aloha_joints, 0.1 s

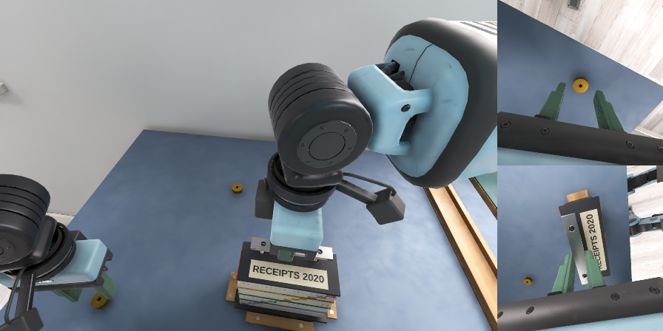R joints 138 24 -95 119 104 -84 13, 391 -52 908, -1 0 -100, -99 16 1, 17. L joints 113 65 -88 137 82 -88 77, 363 256 807, 0 0 -100, -7 100 0, 45. Torso joints 323. Base. Head 0 44. Camera 223 0 1228, 72 0 -69, 0 -100 0
[1.964, 1.129, -1.535, 2.398, 1.434, -1.543, 1.345, 0.41, 2.412, 0.420, -1.656, 2.077, 1.808, -1.472, 0.228, 0.16, 0.323, 0.000, 0.000, 0.000, -0.002, 0.768]

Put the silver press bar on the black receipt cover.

[1.964, 1.130, -1.535, 2.398, 1.434, -1.543, 1.344, 0.41, 2.406, 0.421, -1.661, 2.077, 1.800, -1.469, 0.227, 0.09, 0.323, 0.000, 0.000, 0.000, -0.002, 0.768]
